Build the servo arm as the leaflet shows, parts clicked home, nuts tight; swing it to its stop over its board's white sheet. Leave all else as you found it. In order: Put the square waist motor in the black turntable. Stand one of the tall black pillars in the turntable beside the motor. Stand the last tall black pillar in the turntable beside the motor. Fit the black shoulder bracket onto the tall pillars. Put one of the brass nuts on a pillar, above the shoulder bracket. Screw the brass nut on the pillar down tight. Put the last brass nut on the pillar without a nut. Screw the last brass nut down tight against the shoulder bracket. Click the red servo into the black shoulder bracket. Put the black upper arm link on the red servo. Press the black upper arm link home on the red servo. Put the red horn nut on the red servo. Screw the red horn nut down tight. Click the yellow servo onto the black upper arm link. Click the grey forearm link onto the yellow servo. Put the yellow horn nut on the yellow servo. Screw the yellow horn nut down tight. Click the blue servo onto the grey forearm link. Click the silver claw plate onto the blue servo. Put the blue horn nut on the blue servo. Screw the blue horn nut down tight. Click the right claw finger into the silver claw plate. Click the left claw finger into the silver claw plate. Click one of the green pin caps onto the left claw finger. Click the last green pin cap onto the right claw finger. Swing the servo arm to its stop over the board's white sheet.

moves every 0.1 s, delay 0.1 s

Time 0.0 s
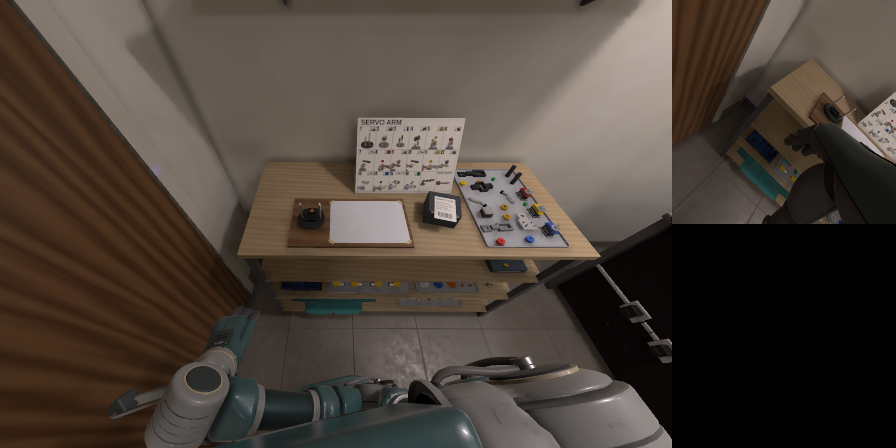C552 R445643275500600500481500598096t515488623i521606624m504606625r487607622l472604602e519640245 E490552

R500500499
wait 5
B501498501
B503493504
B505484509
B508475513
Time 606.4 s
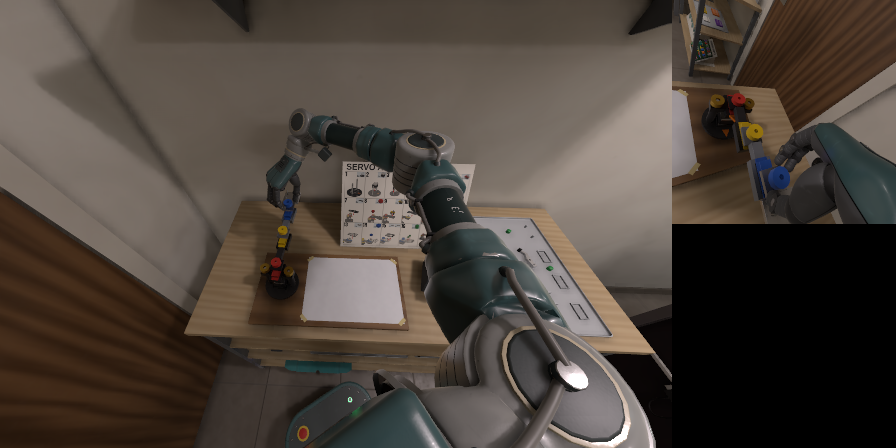C550 R462622374500600500423500436030t515524624i524569626m507569625r490541566l478540559e537565338 E471550

Rt500510500i500494500m500493500
Rt500504500i500496500
Rt500501499i499500500m500499499
Rt500507498i499498499m499496498r500500499l501500499
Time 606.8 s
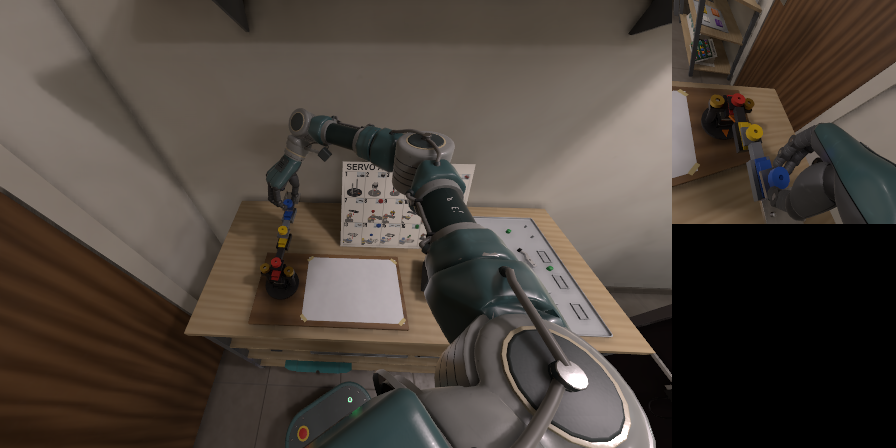C550 R462622374500600500423500436022t515528625i524564625m507565626r490541566l478540559e537565338 E471550

Rt501513496i499496498m499494497r500500497l501500497
Rt501515496i499494498m499493497
R500499498501505500500m500492497r500500497
R500499498501525500500r500500497l501500498e527496498
R500499498501543500500l501501498
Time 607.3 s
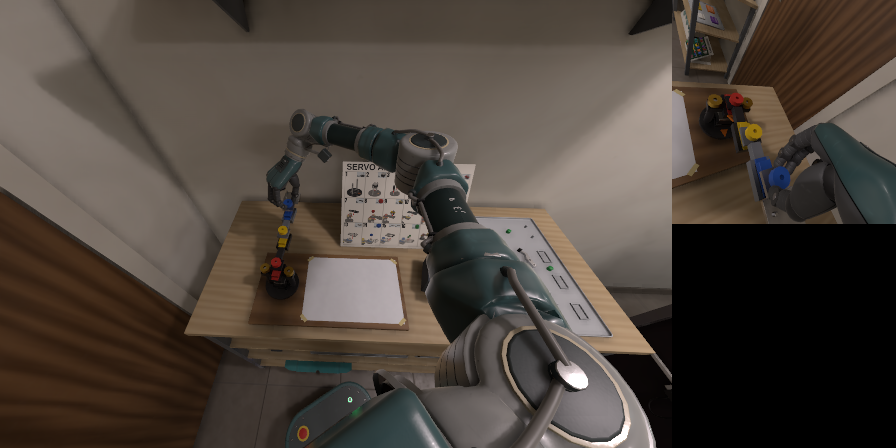C550 R462622374500600500419500442019t515530624i524564625m506564625r490541563l479540556e538565338 E471550

R501499498501547501500r500500497l500500498e540487494
R500499499501544501500t501513496r500500497l500500498
R500500499500540500500
R500500499500537500500r500501497l500501498
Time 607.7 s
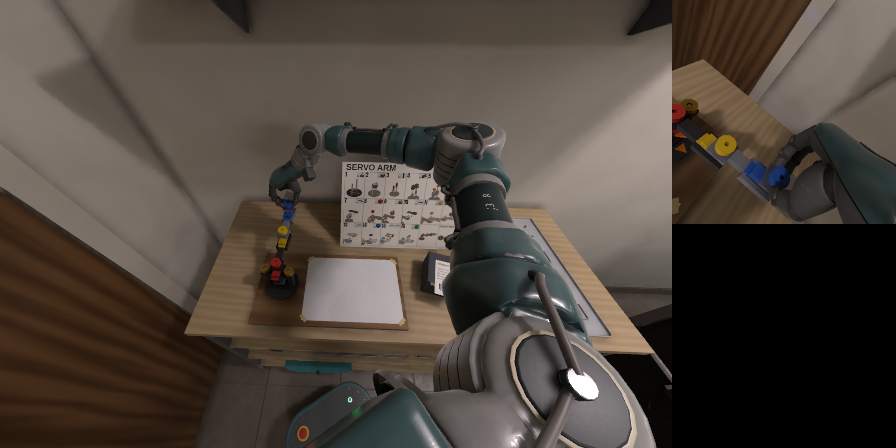C550 R462623374501600501400501506019t515531624i524564625m506565625r490540560l479540554e554560336 E471550

R500499498500534500500e504478498
R500499498500533500500
R499500498500533500500r500501498l500501499e498493500
R499500498501534500500
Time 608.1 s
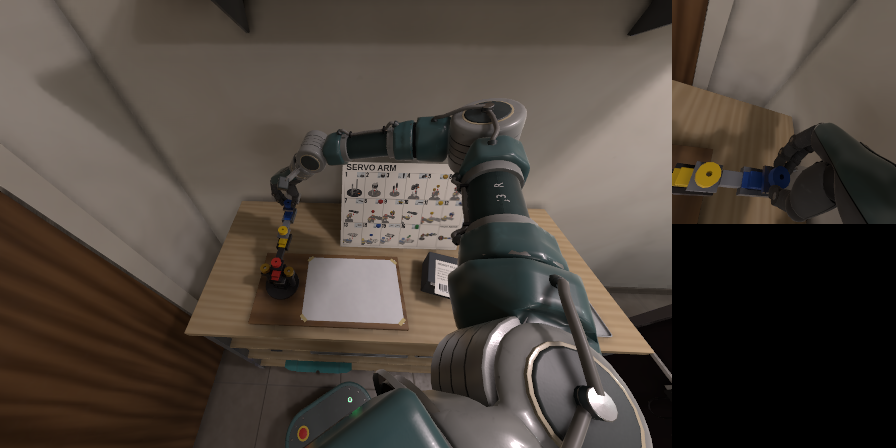C550 R462622374501600500419501559019t515531624i524564625m506565625r490541557l478541552e557551335 E471550

R500499499501537500500
R500499499500543500500
R499500499500548500500e468501507
R499500499501552500500
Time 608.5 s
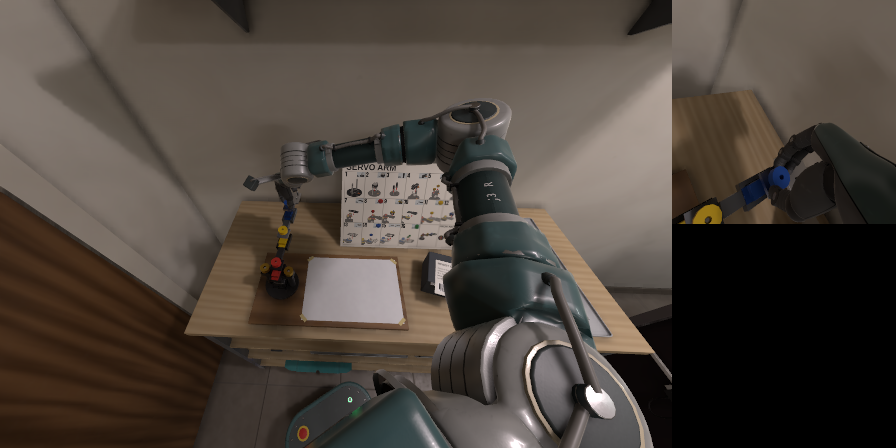C550 R462622374500600500461500592019t515531624i524564625m506565625r490542556l478542551e552551336 E471550

R499499499501553500500e453502506
R499499499500554500500
R499499499500554499500e451505500
R499499499500554499500
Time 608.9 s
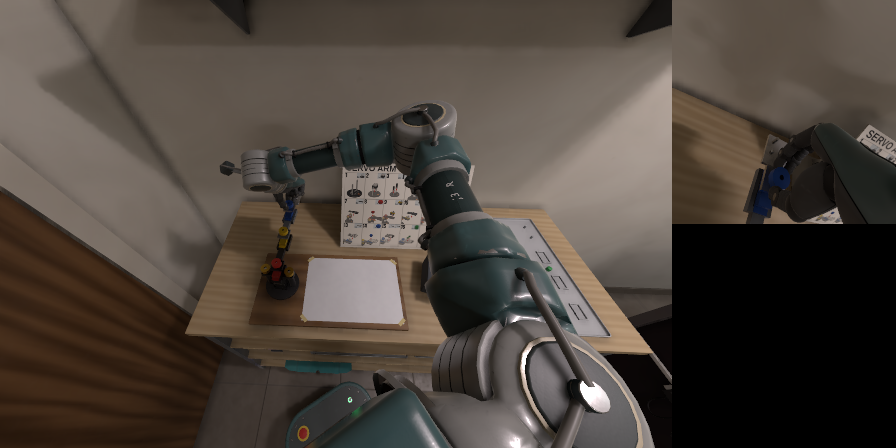C550 R462623374499600500539500592019t515530624i524563625m506564625r490542556l478542551e535553338 E471550

R499499499500554500500
R500499499500554500500e457512493
R500500498500548499500
R500499498500529500500
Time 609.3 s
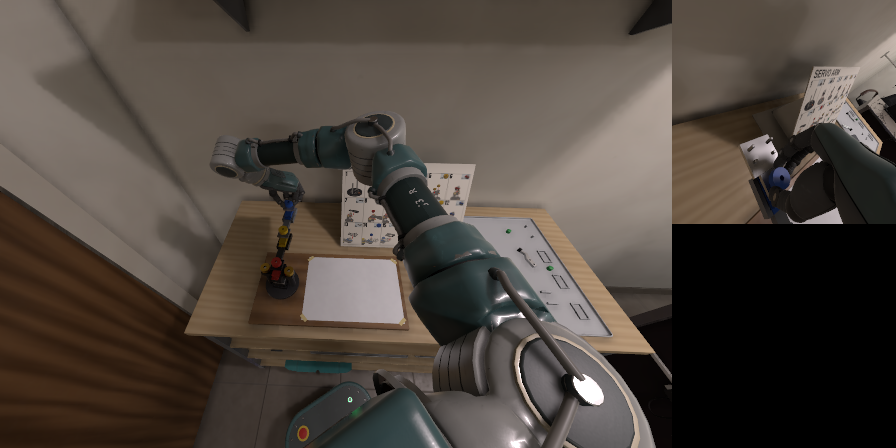C550 R462623374500600501593500537019t514530624i523563625m506564625r490542556l478542551e516557336 E471550

Re488492496
Re493489498
Re493489498
Re492488497
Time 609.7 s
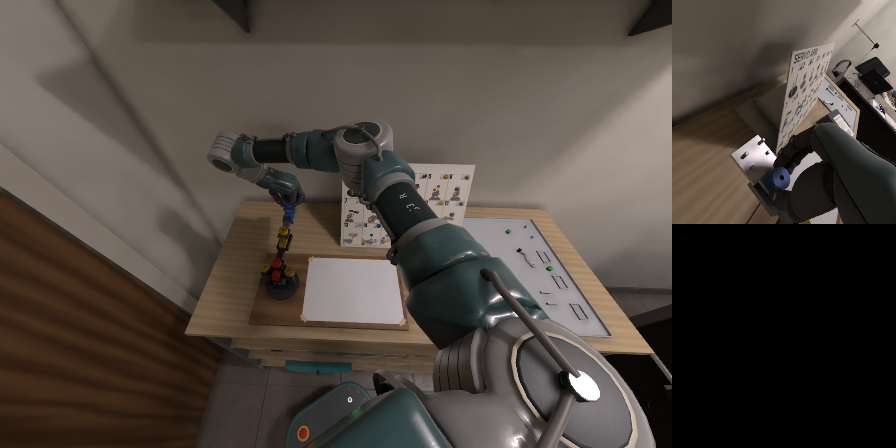C550 R462623374500600500598500521019t514530624i523563625m506564625r490542556l478542551e511559335 E471550

Re493489498
Re493488498
hold
hold
hold
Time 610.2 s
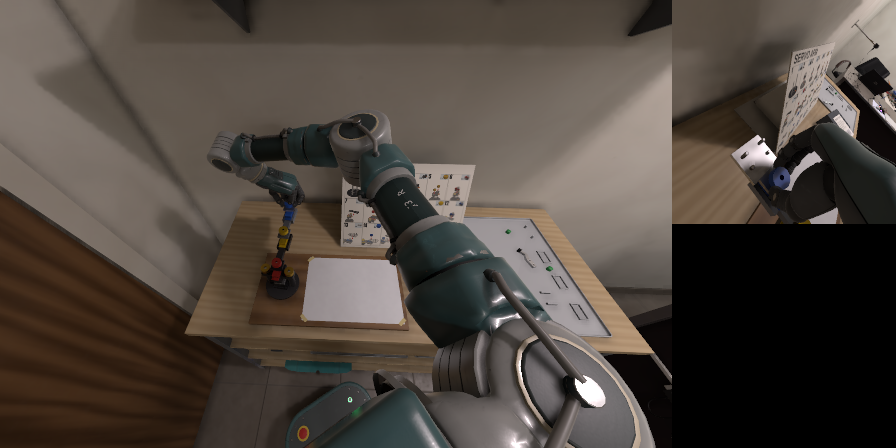C550 R462623374500600500598500521019t515530624i523563625m506564625r490542556l478542551e510556335 E471550

R501498498t501509497i500497499m500495498r500501500
R502497498500497500500t500503500i500499500m500498500r500501500
R501497498500490500500t500499500i500501500m500501500r500499500
R501497498500481500500t500499500i500502500m500502500r500499500
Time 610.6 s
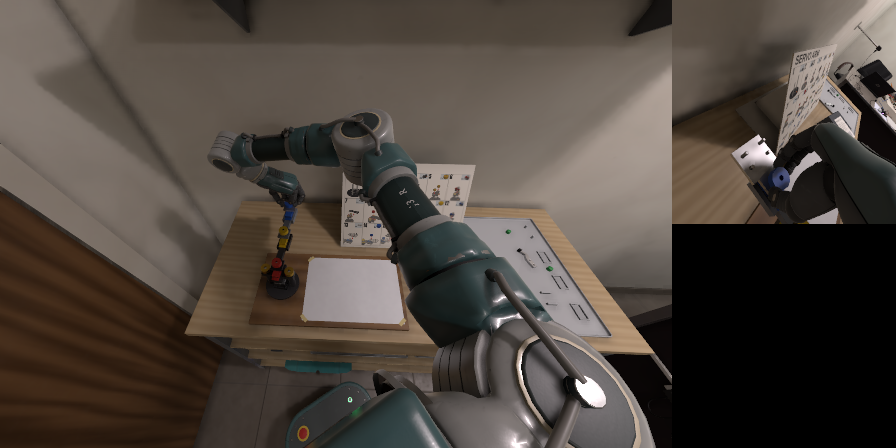C550 R463622374500600500597500525021t515529624i524564625m507564625r490543556l478542551e511555335 E471550

R501497498500468500500t499499500i500502500m500503500
R501498498500456500500t499499499i500503500m500503500e529487505
R501498498500450500500t499499499m500503500
R500499498500449500500i500501500e540487502
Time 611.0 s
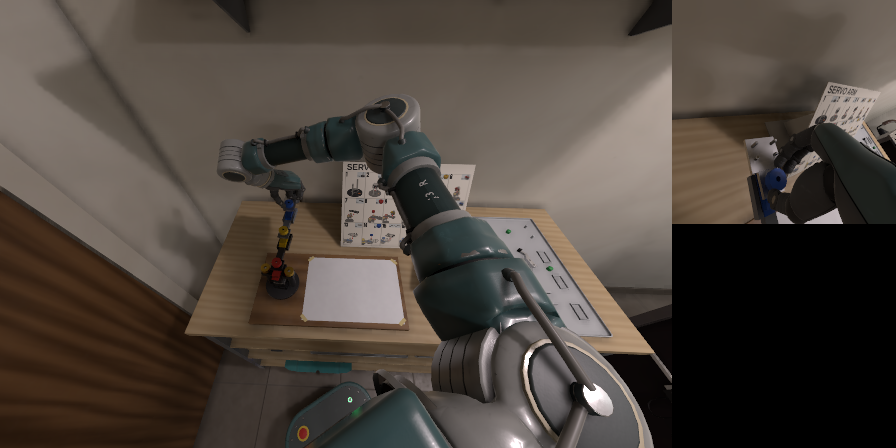C550 R463621374500600500563500578026t515526624i524567625m507568625r490542556l478542551e525549338 E471550

R500500499500450500500t500499500
R499500499500450500500
R499499498500450500500i500501500r500498503l500500503e544497497
R500499498500450500500t500499500i500502500r500499506l500499504
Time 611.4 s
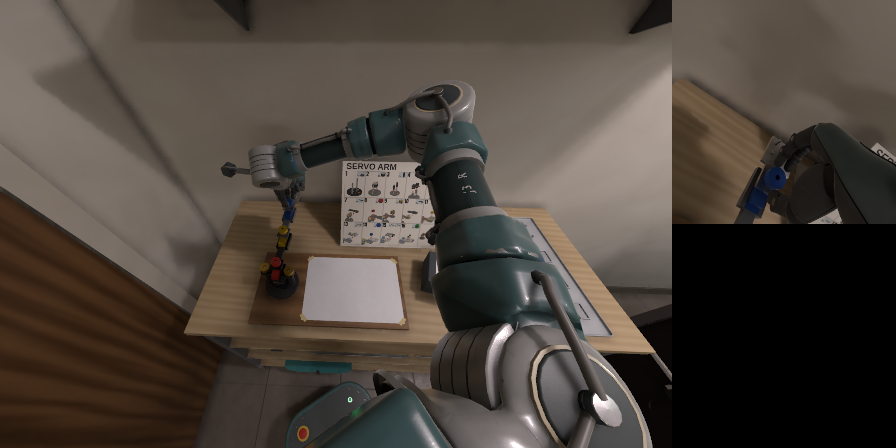C550 R463621374501600500502500600028t514525624i524567625m507569625r490542556l478542551e538546338 E471550

R500499498499452501500l500499503
R500500499499454501500l500499502e529502494
R500499500500459501500r500500502l500500502
R499499500500464501500
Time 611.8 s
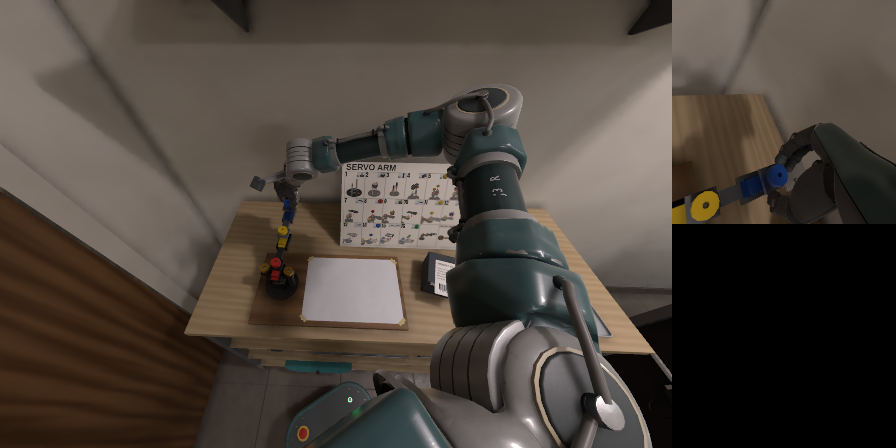C550 R463621374501600501435501576030t514524624i524570625m507569625r490540562l478540555e553546335 E471550

R499499500500468501500i500499500l501500501
R500499500500469501500
R500499500500468500500r500500501l501499501
R500501499500466500500r500500502l500499502
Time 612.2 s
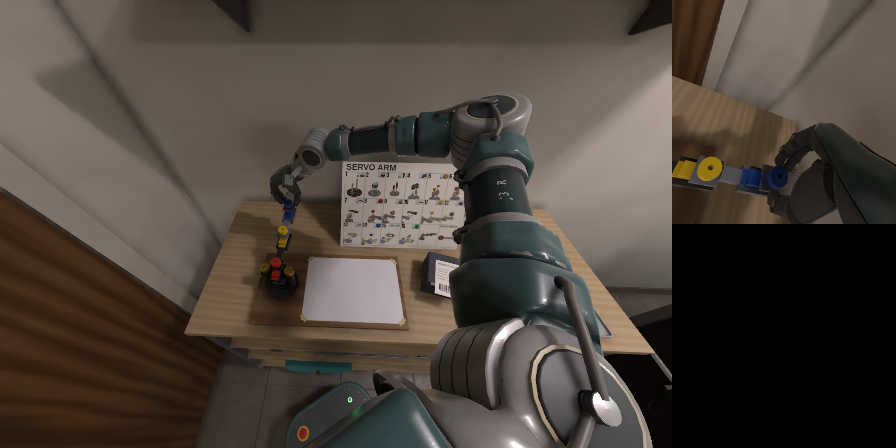C550 R463621374501600501407500537030t514525624i524569625m507569625r490540563l479540557e557549335 E471550

R498501498500462500500l500499502
R498501498500457500500
R499501498500453500500e470532505
R499501498500451500500
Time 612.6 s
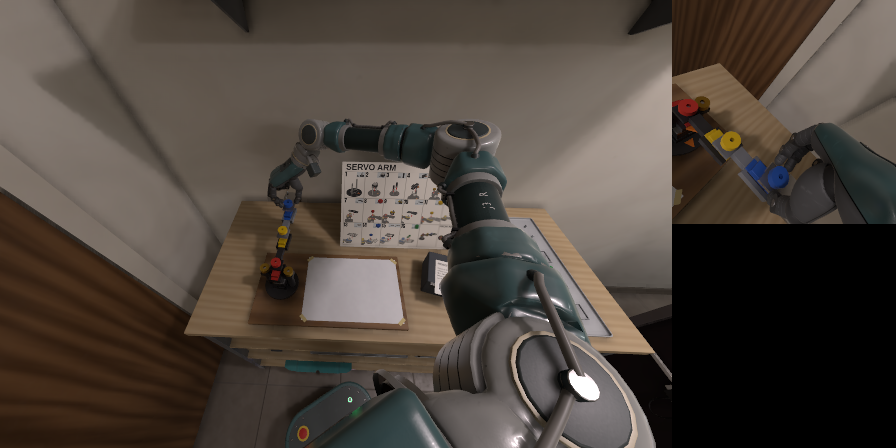C550 R462622374501600501403501477030t514525624i524569625m507569625r490540565l478539559e552559336 E471550

R500501498499459500500r500500501l500500501
R499499498500479500500
hold
hold
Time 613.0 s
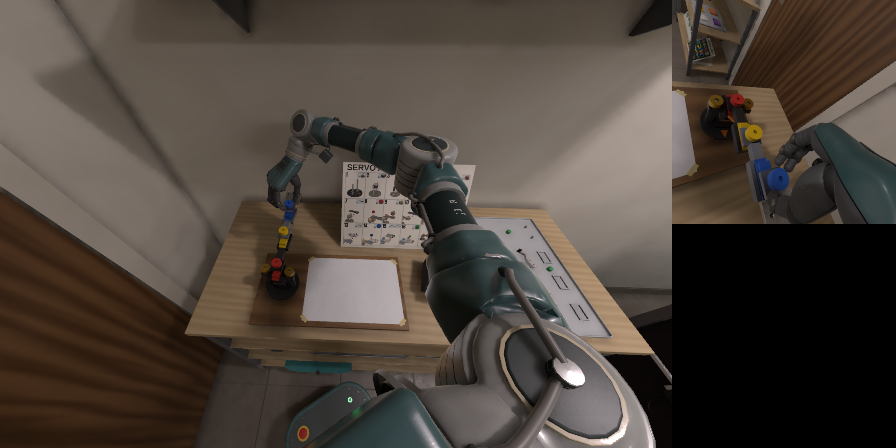C550 R463622374499600500423499436030t514525624i524569625m507569625r490540566l478539559e539567338 E471550

hold
hold
R499500499500499500500
R499501499
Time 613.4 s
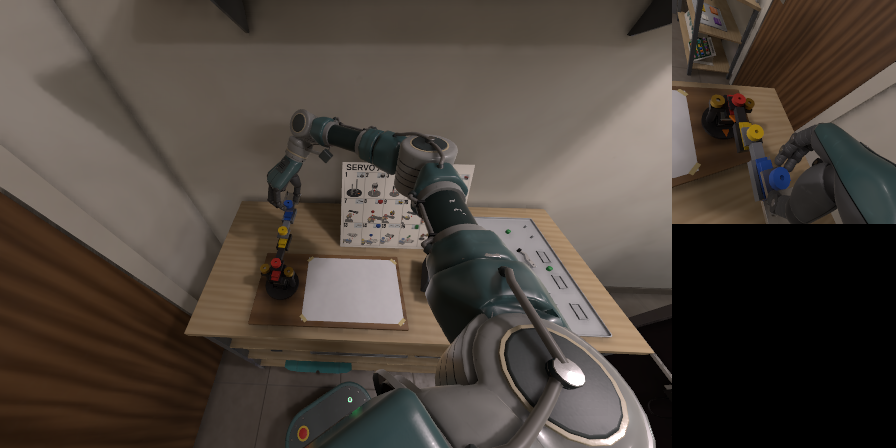C550 R463622374499600500423500436030t514525624i524569625m507569625r490540566l478539559e538566338 E471550

hold
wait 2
Rt501504500i500496500m500495500
Rt501509500i500491500
Rt501509500m500495500
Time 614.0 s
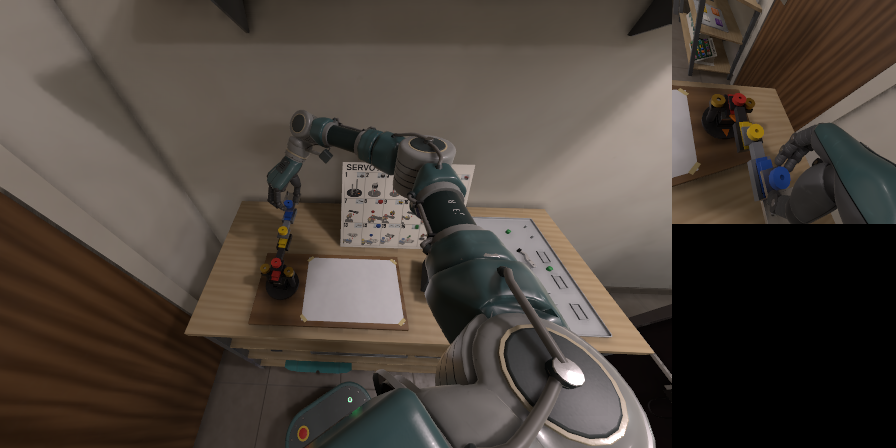C550 R462623374499600500423500436029t514525624i524568625m507568625r490540566l478539559e538567338 E471550

Rt500503501i500501500m500499500
Rt500502499i499499499m500497499
Rt501507498i499496499m500495498r500500498l501500498
Rt501510496i499493498m499493497r500500497
Rt501507498i499494499m499495498l501501497
R499499498500510499500t501509498i499494498m500494498r500500497
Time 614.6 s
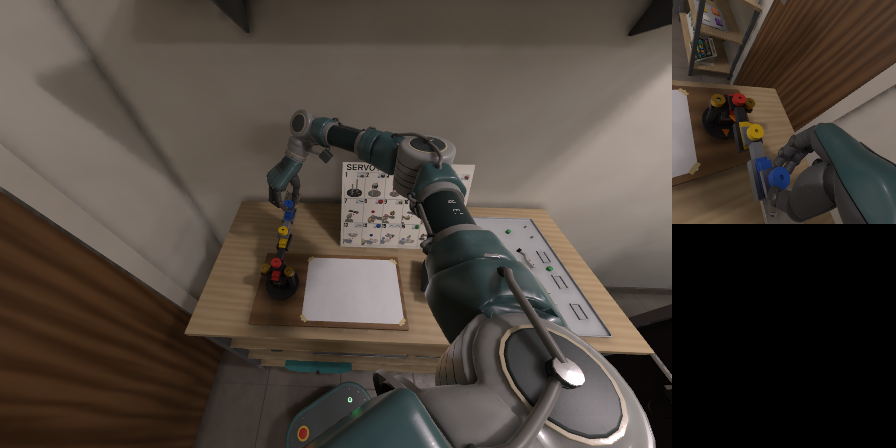C550 R462623374499600500423500436020t515530624i524564625m507565625r490540564l479539558e538567338 E471550

R499499498500531499500r500500497l500500498e532494496
R500499498501545500500l500500498
R501498498501547501500t501510497r500500497l500500498
R500499499500544501500t502512496i499493498m499494498l500501498e527484495
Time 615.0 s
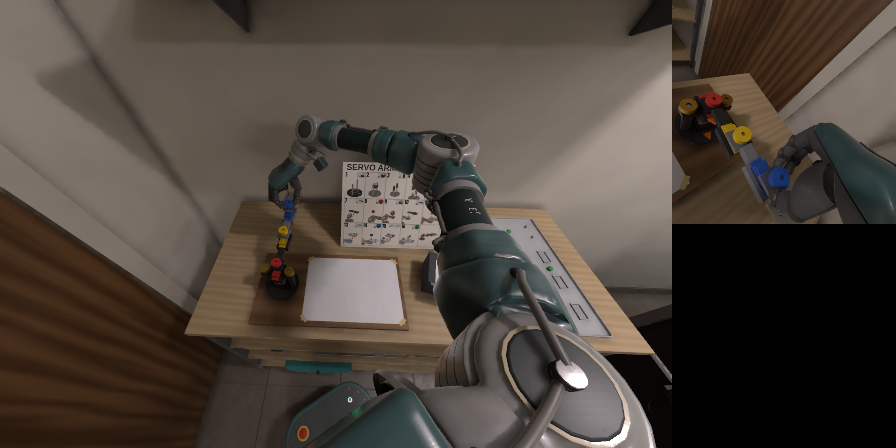C550 R462623374501600500405501470020t515530624i524564625m507564625r490540561l479540555e549564337 E471550

R500499499500539500500t502513496m499493498r500500497l500501498
R500499499501536500500i498492498r500501497l500501498
R500499498501534501500l500501498
R500499498500534501500l500501498e500492500
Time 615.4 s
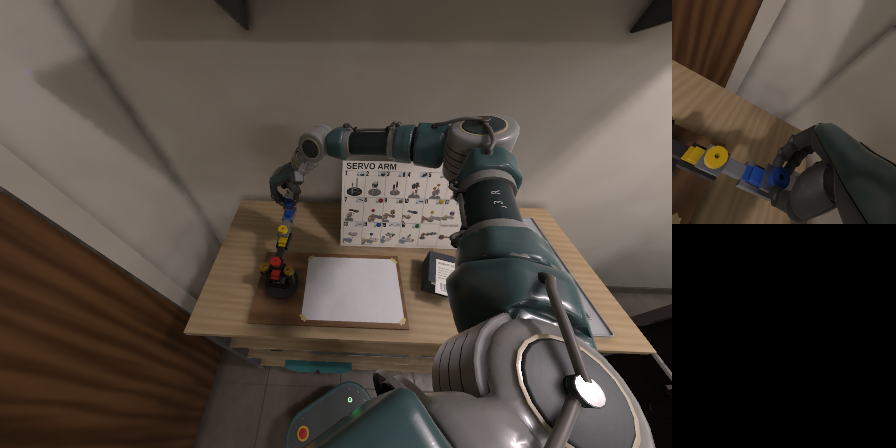C550 R462622374501600500405501530019t515530624i524564625m506564625r491540558l479541553e558555335 E471550

R500499498500535500500r499501499
R499500498500536500500t501512497m500494498
R499500498500540500500r499502499
R499499498500546500500e475501506
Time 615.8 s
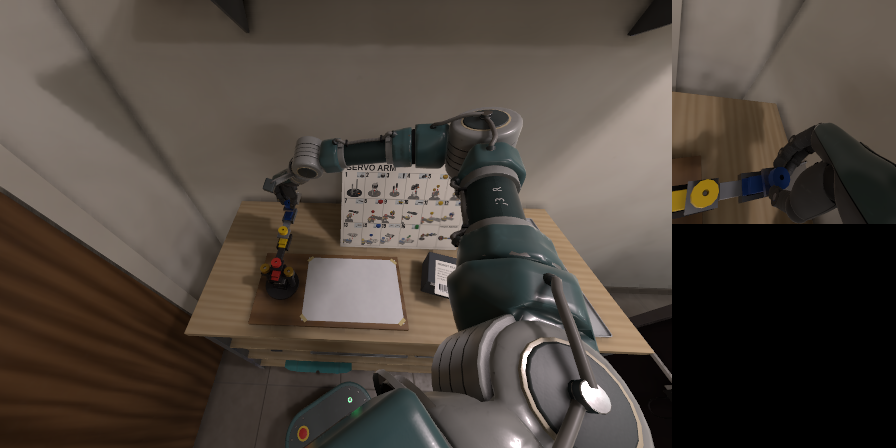C550 R462623374500600500438500578019t515530624i524564625m506564625r490542556l478542551e555554336 E471550

R499499499501551499500t502511497
R499499499501553499500t502513497e457500507
R499499499500554499500t502513496
R499499499500554499500
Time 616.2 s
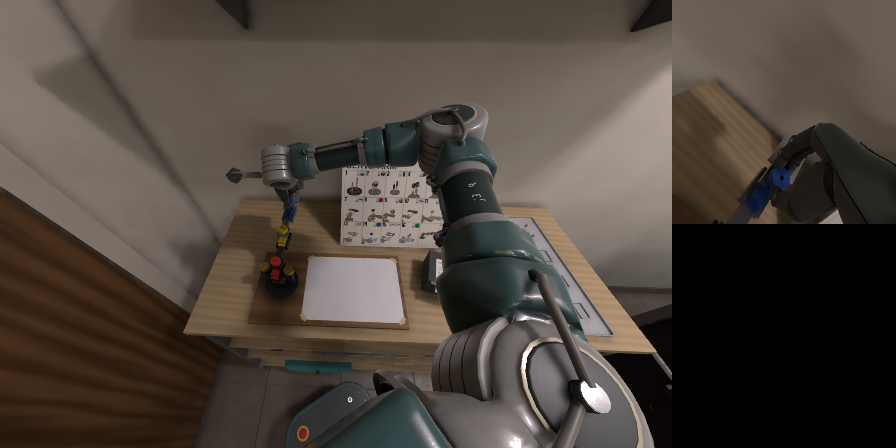C550 R462621374500600501499499600019t515530624i524564625m506563625r490543556l478542551e543553338 E471550

R499499499500554499500t502514496e451510500
R499499498500554500500
R499500498500554500500e453506495
R500501498499554499500e453496492
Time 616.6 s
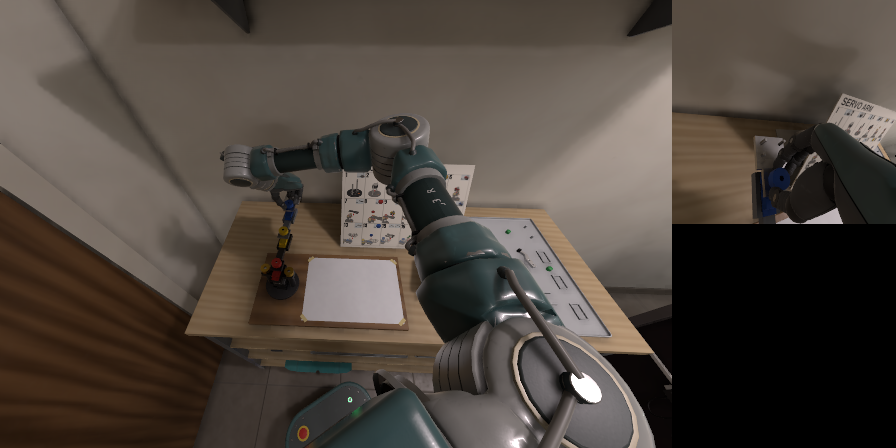C550 R462623374500600501572500570019t514529624i524563625m506563625r490543556l478542551e523559338 E471550

R500499498500540499500t503511497i499494498m500495498
R500498498500518500500t505513497m500494498
R500499498500504500500t507511497
Rt508513497m500493497
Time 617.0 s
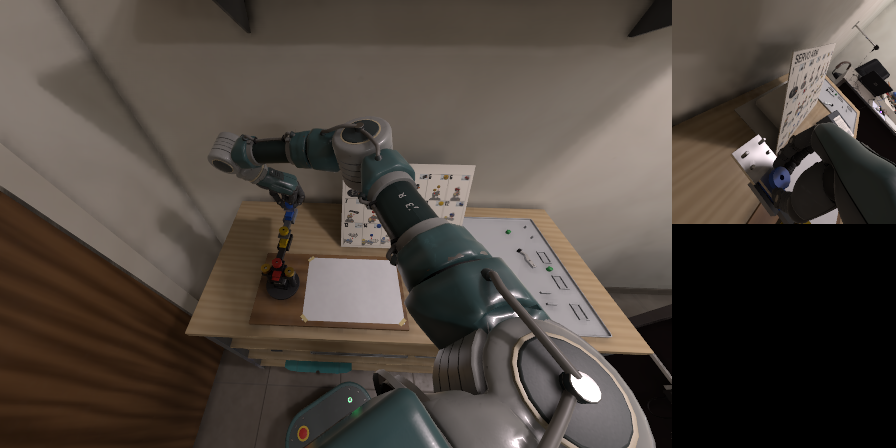C550 R463623374500600500598500521019t511530624i524563625m506564626r490543556l478542551e511558335 E471550

Re496493499
R500499498t504506499i499497500m500497499
R501498498500499500500t499500500i499500500m499500500
R501497499500493500500t500499500i500501500m500501500e504493500
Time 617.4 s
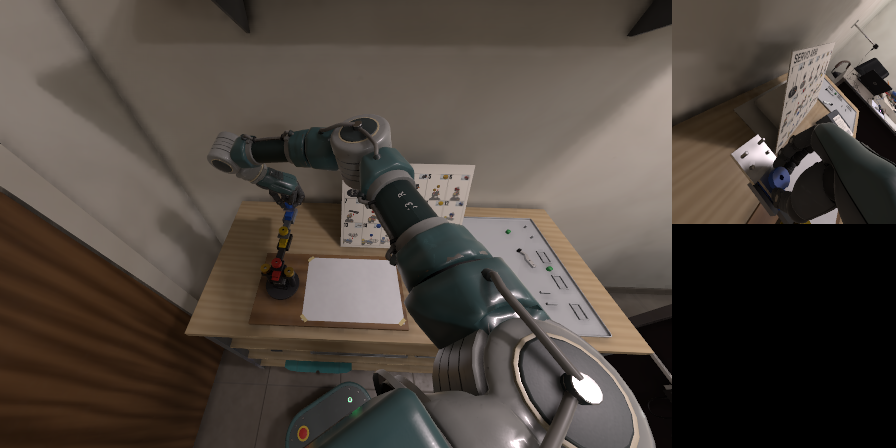C550 R462623374500600500598500521019t511530624i524563625m507564626r490543556l478542551e510557335 E471550

R501497499500485500500t500498500i500502500m500502500
R501497498500477500500t500498500i500502500m500503500
R500499498500469500500t500497500i500503500m500504500
R500500498500465500500i500503500
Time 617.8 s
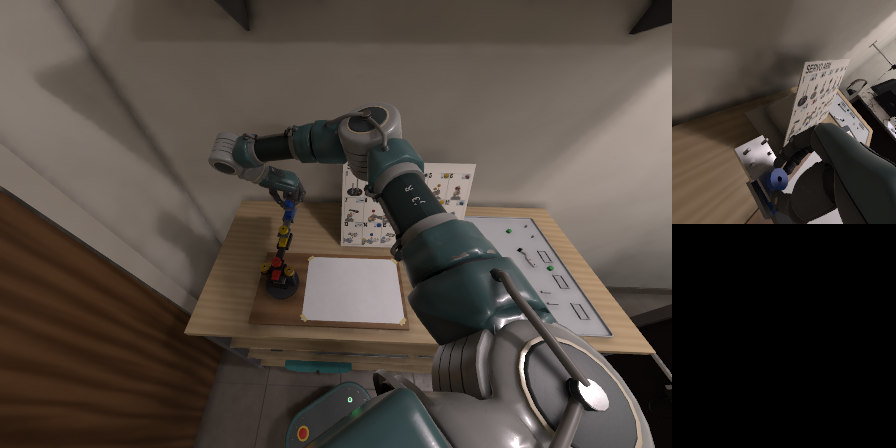C550 R463621374500600500588500547025t511527624i524565625m506567626r490543556l478542551e517552337 E471550

R500501498500464500500t501498500m500503500r500499502l500499501e527489503
R500501498500464500500t503499500i500502500r500499504l501498503
R500501498500465500500m500501500l501498506
R500501498500474500500t503500500r500499506l500499504
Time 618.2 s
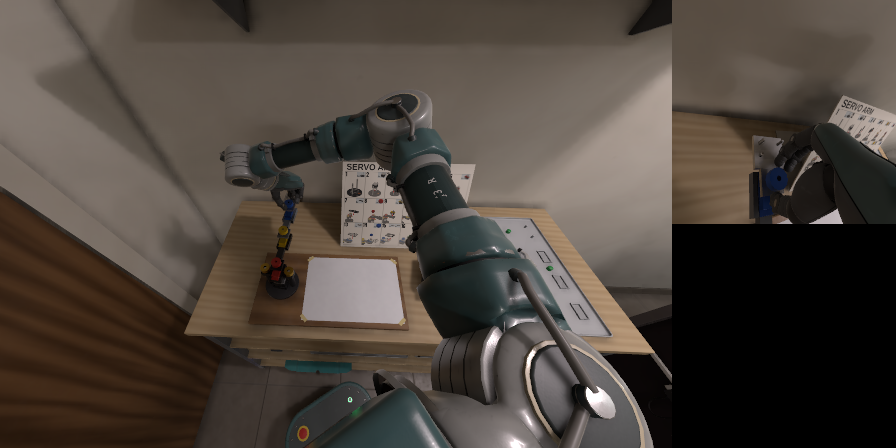C550 R463622374500600501557499582030t511525624i524568625m506570626r490542558l478541552e526549338 E471550

R500499499500488500500
R499499499r500500503l500500502
Rt501500500r500500502
Rm500498499r500499503l501499503
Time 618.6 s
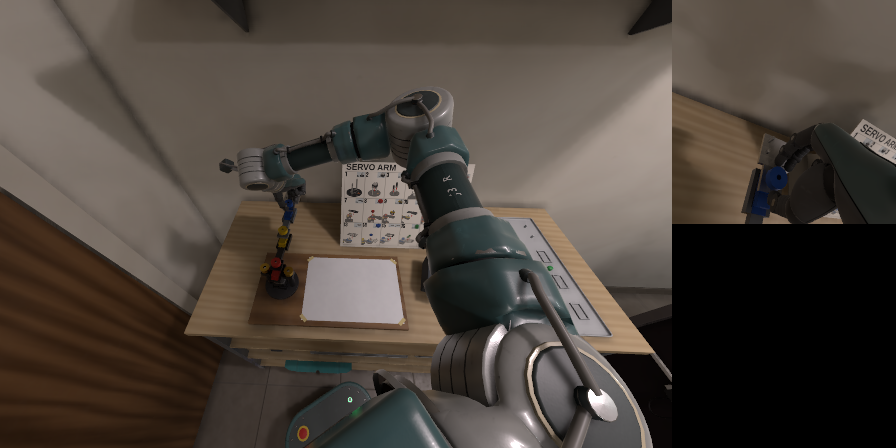C550 R463622374501600501535499594030t514525624i524569625m506570626r490541563l478540556e531548338 E471550

Rt501505500i500494500m500493499
Rt500511500i500488500m500488500
Rt500511500m500489500
Rt500499500i500499500m500495500
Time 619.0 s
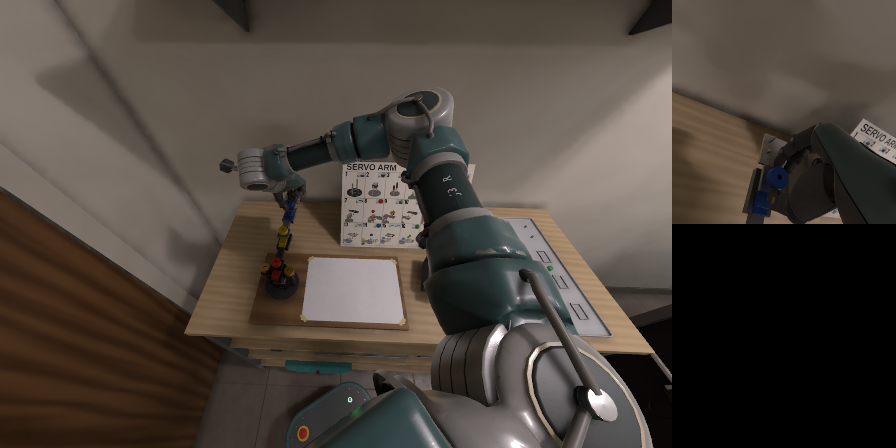C550 R463622374500600501536499593020t515529625i524564626m506562626r490540566l479539559e532548338 E471550

Rt501508498i499494498m500497498
Rt502521492i498488495m499492495r500500497l500501498
Rt504533487i497482494m499487493l501500497
Rt504534486i497482493m499486493r500500497
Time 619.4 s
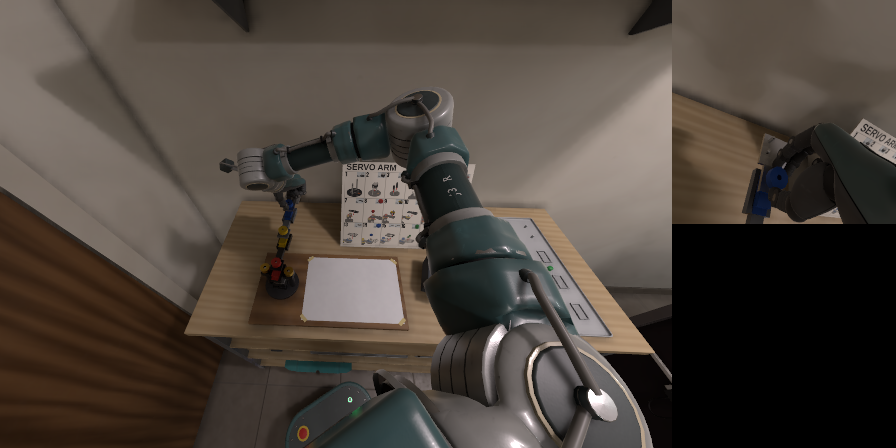C550 R463622374500600501536499593017t515529624i525563626m506560625r490540565l478539558e532549338 E471550

R498499498500509501500t505533486i496481493m499485493r500500497l501501498
R497499499500524501500r500500497l501501498e479502499
R496499499500533500500l500500498
R497499498500535500500t509533486r500500497l500500498
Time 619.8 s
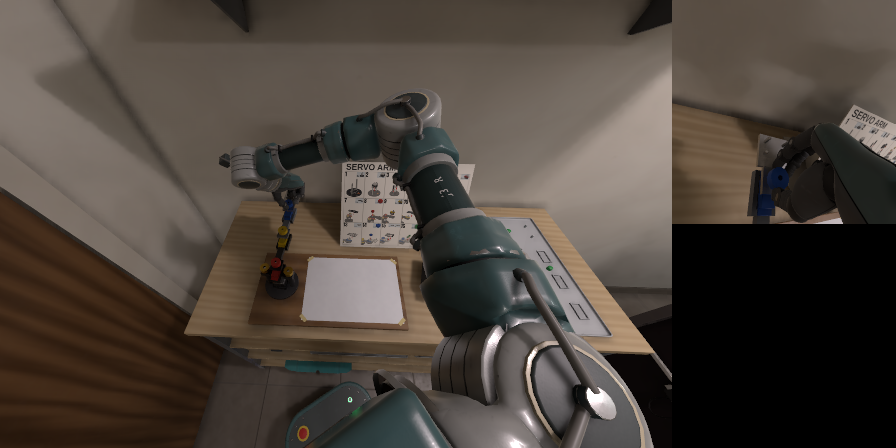C550 R462622374499600500556500583016t510530624i524561626m505561625r490540561l479540555e527549338 E471550

R499499498500535500500
R499499498500536500500t515532486m500482491r500501497l500501498
R499499498500528500500e477508496
Rt519531486r500501498l500501498
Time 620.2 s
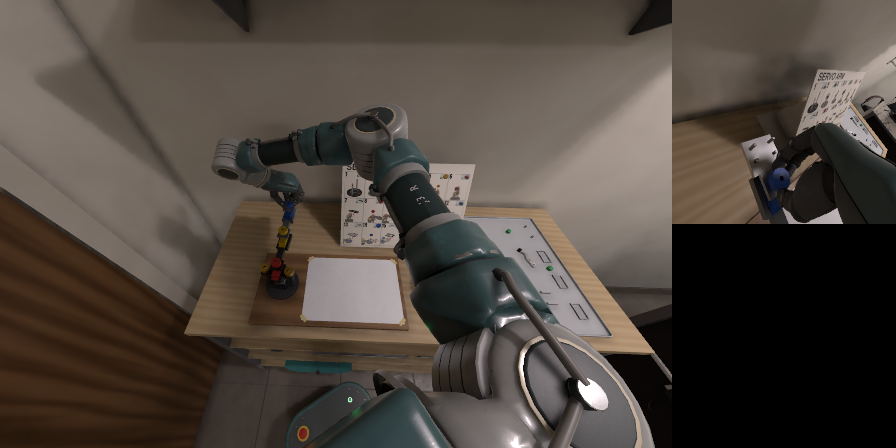C550 R462623374500600500589500545014t505533623i524560625m506562625r490540558l478540553e516554336 E471550

hold
Rt521531487i496482493r500501499l500501499
Rt518530487i496483493
R499498498t511515496i498492497m499491496
R499498498500500500500t499500500i499500500m500500501r500499500l500499500
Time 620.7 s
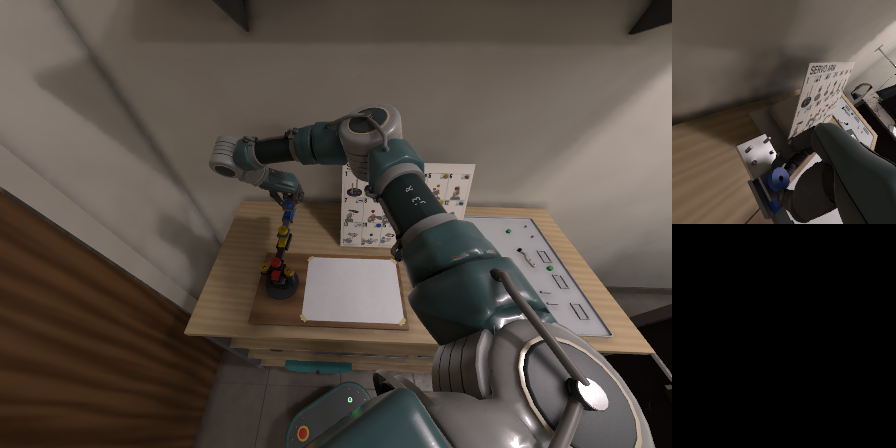C550 R462622374500600500592500540013t505533623i525560625m507561625r490541557l478542551e513554336 E471550

R499497498500494500500t500499500i499501500m500501500
R499497498500486500500t500498500i499502500m500501500
R500497498500477501500t501498500i499502500m500501499
R500498499500468501500t500497499i500502499m500502499
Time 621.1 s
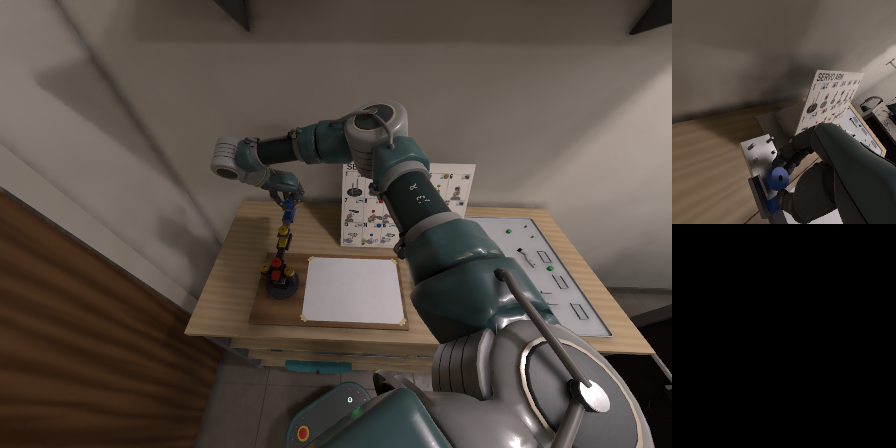C550 R462622373500600500585500553019t504531623i525564626m506564626r490540557l478541551e516553336 E471550

R500499499500464500500t504494501i499507499m500506499r500500502l500500503e527491503
R500501498500463500500t507495501m500507499r500501505l501499503
R500501498500462500500t508496502i499504500m500503500r500500505l501499506e531492501
R501501498500461500500t506498501
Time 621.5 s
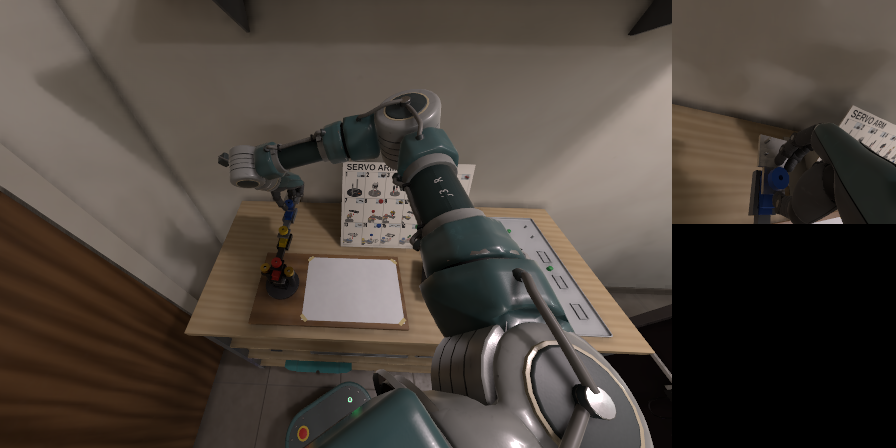C550 R462622374500600500545500589030t509525624i524570625m506571625r490541560l478540554e527549338 E471550

R500500498500471500500r500500502l500499504
R500500498500487500500t502500500i500499500r500500502l500500502
Rl500500502
Rt501500500r500500502
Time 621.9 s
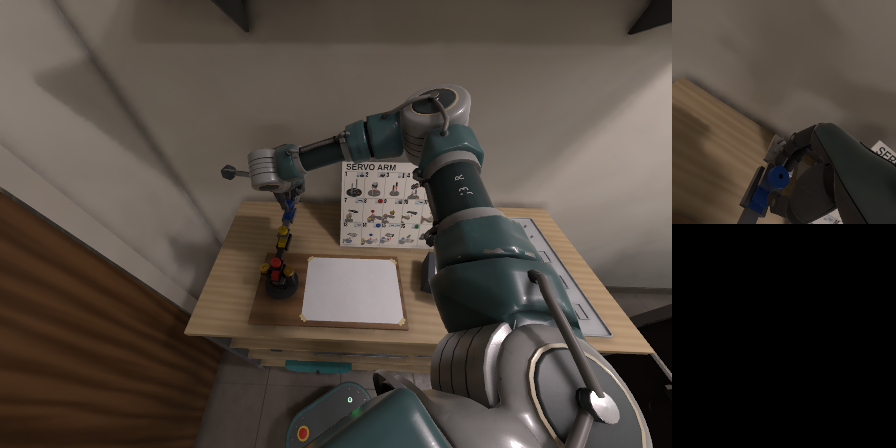C550 R462622374500600500512500599031t514524624i524569625m506570625r490540563l478539559e537548338 E471550

Rr500500502
hold
hold
R501499499
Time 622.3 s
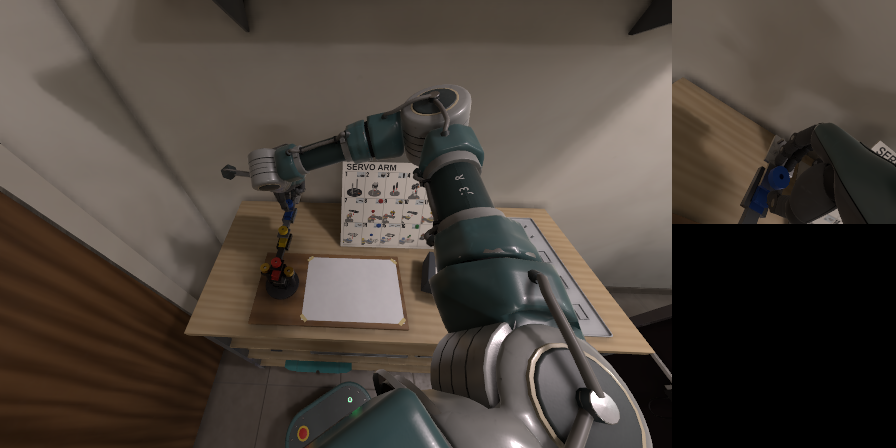C550 R462622374500600500512500599031t515524624i524569625m506570625r490540565l478539560e537548338 E471550

R501499499
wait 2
Rt500503500i500497500m500497500
Rt500509500i500492500m500491500
Rt500512500i500489500m500488500
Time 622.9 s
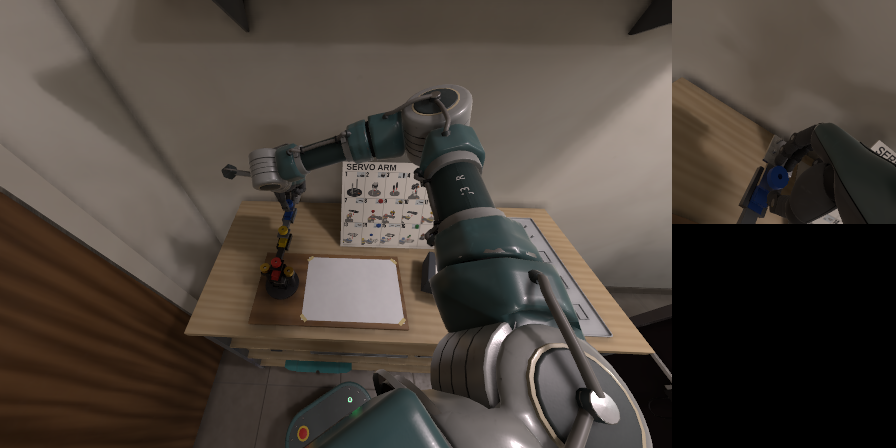C550 R462622374500600500512500599030t515524624i524569625m506569625r490540565l478539560e538548338 E471550

Rt501502500i500499500m500499500
Rt501510496i499497498m500498497r500500499l501500499
Rt503523491i498491496m499492494r500500497l501500497
Rt504531486i497485494m499486493
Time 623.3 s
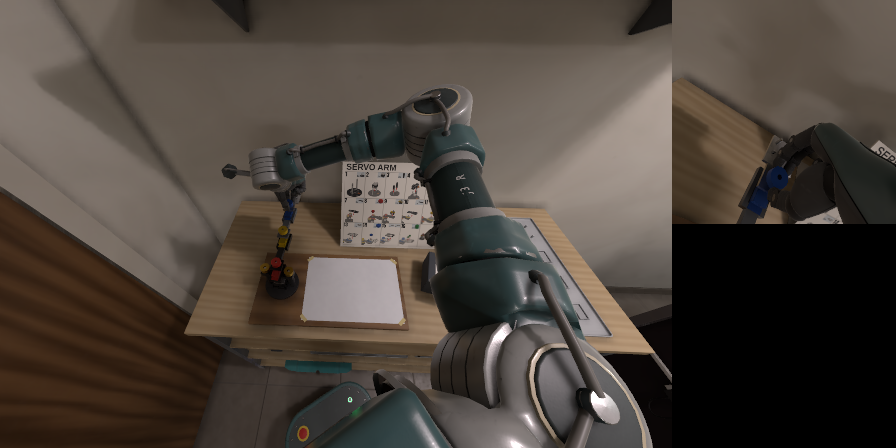C550 R462622374500600500512500599021t515530624i524565625m506565625r490540565l479539559e538548338 E471550

Rt503529488r500500497
R500498499500503500500t503529488i497483494m500485494r500500497l500500498
R500498499501516500500l500500498
R499498500501529500500r500500497l500500498e472503501
